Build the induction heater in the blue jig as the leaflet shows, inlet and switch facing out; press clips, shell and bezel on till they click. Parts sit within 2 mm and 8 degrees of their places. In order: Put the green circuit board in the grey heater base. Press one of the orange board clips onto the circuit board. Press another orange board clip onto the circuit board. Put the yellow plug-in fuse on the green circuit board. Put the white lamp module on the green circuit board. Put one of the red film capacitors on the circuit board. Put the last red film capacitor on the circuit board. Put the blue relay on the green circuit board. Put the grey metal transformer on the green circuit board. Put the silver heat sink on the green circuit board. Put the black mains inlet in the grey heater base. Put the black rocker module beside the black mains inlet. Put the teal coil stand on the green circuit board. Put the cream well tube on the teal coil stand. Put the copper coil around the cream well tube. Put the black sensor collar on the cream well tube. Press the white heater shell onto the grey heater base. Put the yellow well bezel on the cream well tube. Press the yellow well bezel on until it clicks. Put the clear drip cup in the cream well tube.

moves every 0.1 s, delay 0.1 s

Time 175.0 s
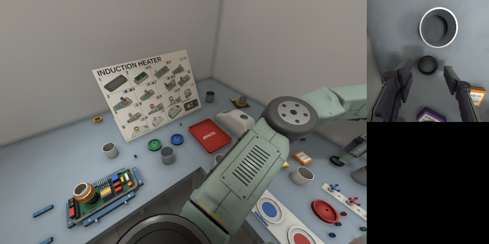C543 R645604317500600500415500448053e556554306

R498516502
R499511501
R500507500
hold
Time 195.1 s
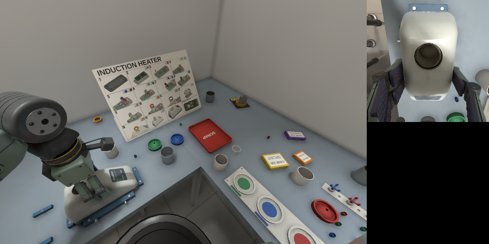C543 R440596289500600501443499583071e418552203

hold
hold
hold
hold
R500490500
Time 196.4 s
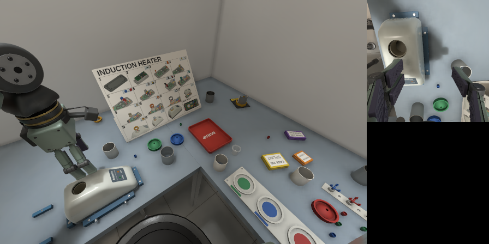C543 R428581304501600501452500587078e414545220

R451501539502511501500
R452501538502511502500
R452500539502511502500
R455501542502512501500
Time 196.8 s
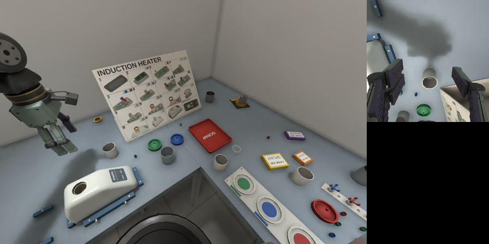C543 R407581322501600502466498594078e409548237

R459502545502512501500
R466503551502511502500
R477506555502510502500
R490510557502510502500
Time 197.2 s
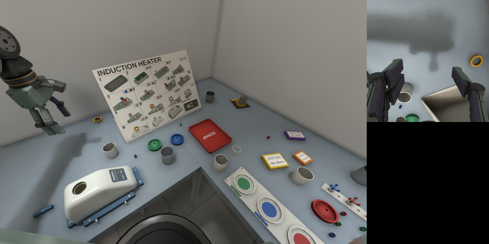C543 R392581339502600503481497598078e409550253

R500515556501510502500
R507521550501508502500
R510525538502505502500
R508525524502503502500
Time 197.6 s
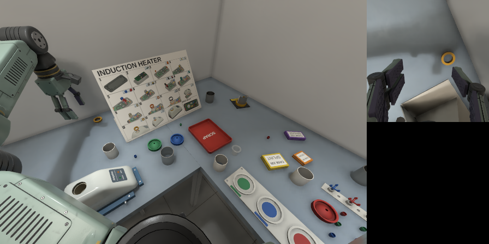C543 R391587362501600504495496600078e413552276

R505522514
R503515506
R501509502500500500500
hold
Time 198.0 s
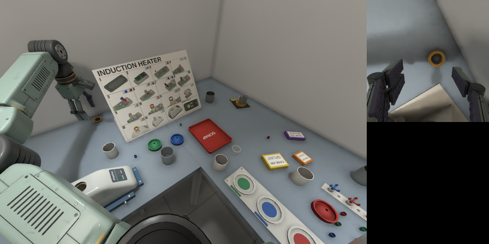C543 R394596369500600505497495600078e414557281

R500501500
hold
hold
R500505503500500500473
R500510505
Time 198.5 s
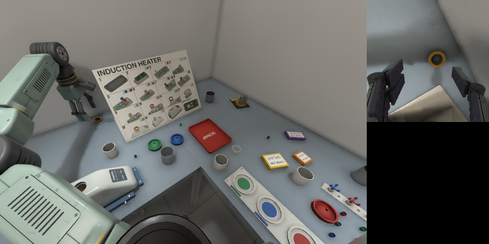C543 R394597370500600505497495600078e414557281

R500511506
R500510506
R500510506
R499510505
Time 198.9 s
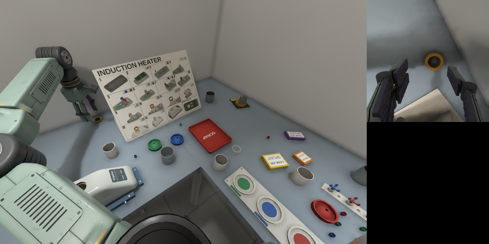C543 R394601372500600505497495600060e414559283

R499509505
R500508505
R500508504
R500507504
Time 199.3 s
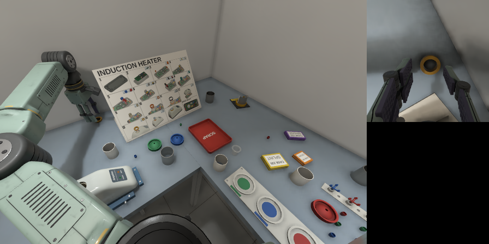C543 R394605374500600505497495600051e415561285

R500506503
R500506502
R500506501
R500506500
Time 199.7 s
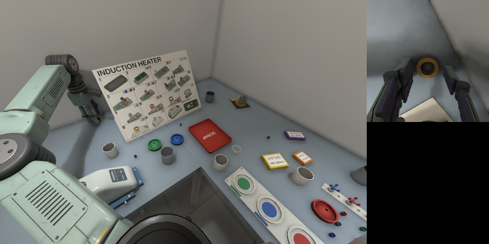C543 R394608375500600505497495600051e415563286

R500505500
R500505500
hold
hold
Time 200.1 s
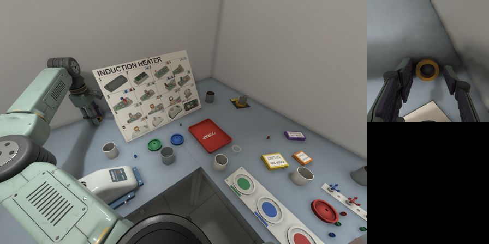C543 R394610376500600505497495600051e415564286

hold
R500500500500500500483
hold
hold
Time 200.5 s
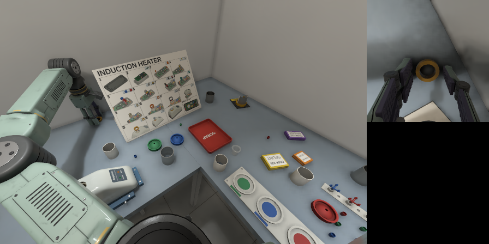C543 R394611375500600505497495600048e415564285

hold
hold
hold
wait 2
R500490500
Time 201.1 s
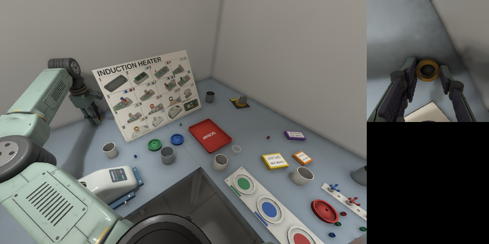C543 R394611375500600505497495600037e415564285

R500477498
R499460492
R497450484
R496452468
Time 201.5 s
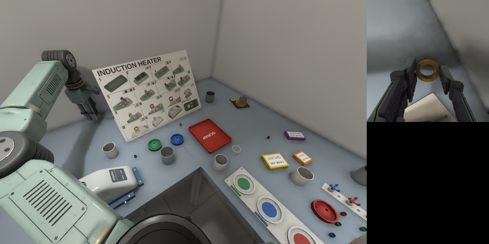C543 R394601374500600505497495600037e416559285

R496460453
R499474444
R505485440
R511492437
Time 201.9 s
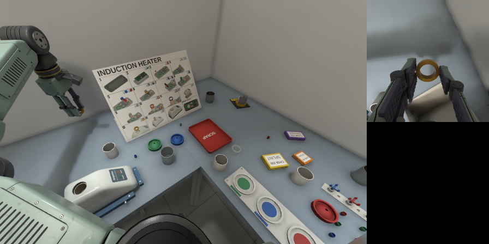C543 R392584356499600506497494600037e411551269

R517497437
R523500439
R528501442e507491439
R533501444498499499500e513486443
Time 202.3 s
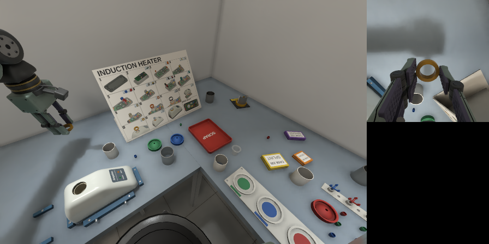C543 R401581326499600506497494600037e409549234

R537501445497498499500e514492448
R539501448497498498500e513499454
R539502450497498498500e515501457
R538502454497498498500
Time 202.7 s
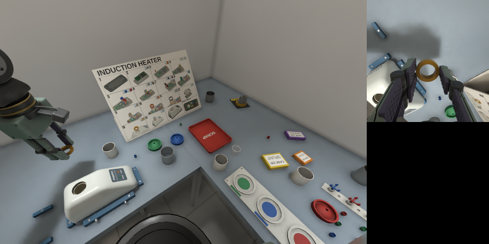C543 R414581306499600504495496600037e414547217

R535501460497499498500
R527501469
R519502478498499499500
R512502487499499499500
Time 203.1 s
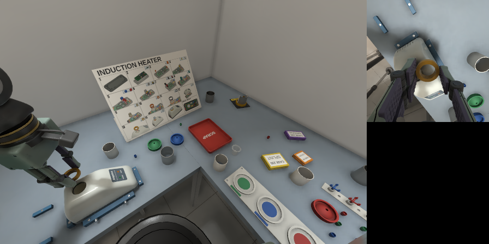C543 R430582288499600501493499600037e421548201

R506501494
hold
hold
R500500500
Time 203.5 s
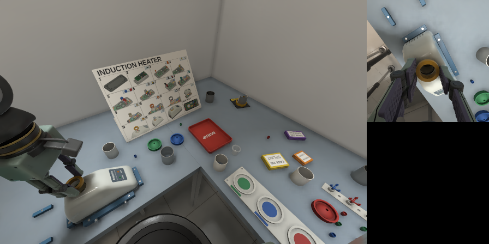C543 R432582285500600500493500600037e422548199

hold
R500501499
R502504499502500501500
R503506498504500501500
R502505498
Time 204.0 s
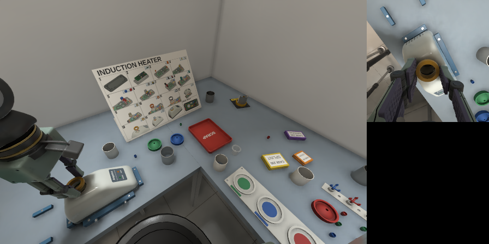C543 R433583285499600502493498600037e422549199

R501504499
R500503501
R500503501
R500503500
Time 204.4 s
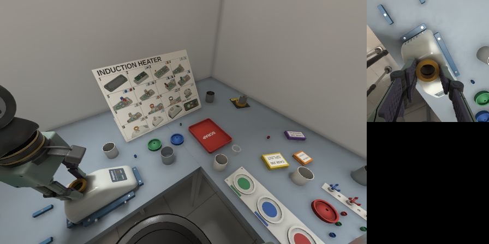C543 R433585284499600504493496600037e422551197

R500503500e502498498
R500502500
hold
hold
